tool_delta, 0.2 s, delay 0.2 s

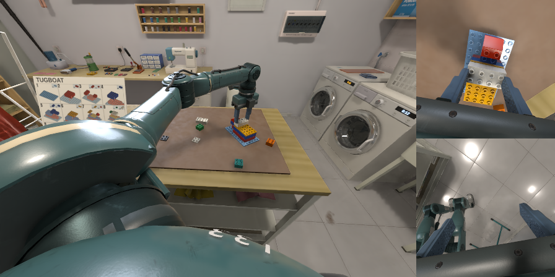R 485 234 -183, 0 100 0, 71 0 -71, 110. L 163 368 567, 1 100 -1, 89 0 47, 57. Base. Head 45 41. Camera 463, 0 66 75, 100 0 0

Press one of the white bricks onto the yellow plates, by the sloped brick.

R500500500 L500500520500500500490 B500500500
